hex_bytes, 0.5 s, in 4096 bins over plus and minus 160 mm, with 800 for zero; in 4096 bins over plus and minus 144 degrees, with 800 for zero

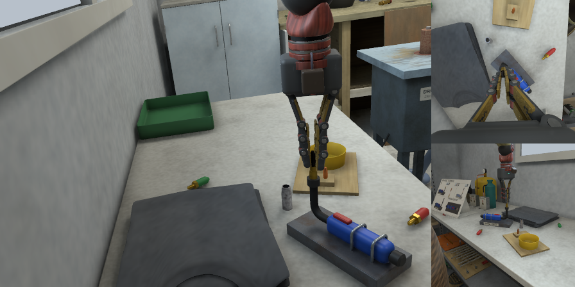R 131 319 634, 0 100 0, 99 0 -12, 7. Camera 1264, -5 40 92, 99 12 0

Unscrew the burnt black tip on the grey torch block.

8308467FD8027FE489FFB
